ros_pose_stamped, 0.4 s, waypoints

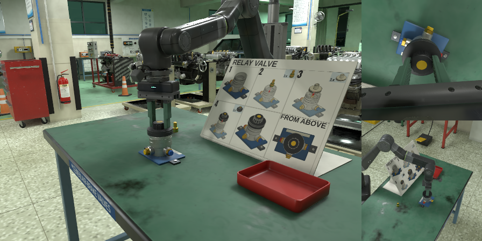R 630 -305 900, 0 0 -100, -18 -98 0, 37. Camera 1350 -21 1111, -92 -28 -26, -29 96 -3
pose: {position: {x: 0.6296, y: -0.3051, z: 0.8997}, orientation: {x: 0.996, y: -0.088, z: 0.000, w: 0.002}}
gripper: {position: 0.0367}

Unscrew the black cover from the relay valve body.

pose: {position: {x: 0.6299, y: -0.3052, z: 0.9006}, orientation: {x: 0.986, y: 0.168, z: 0.000, w: 0.002}}
gripper: {position: 0.0000}
